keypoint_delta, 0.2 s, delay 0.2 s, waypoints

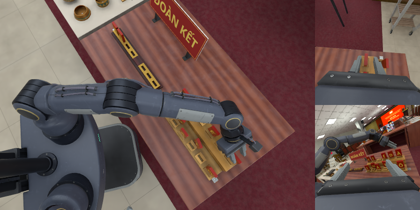R -50 594 -184, 47 7 88, 80 39 -45, 110. L 277 716 -8, 36 76 -54, -83 0 -56, 36. Camera 894, -3 97 26, 100 3 0

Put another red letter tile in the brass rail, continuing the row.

R500500500500500500500500501 L513517486499498498506498503
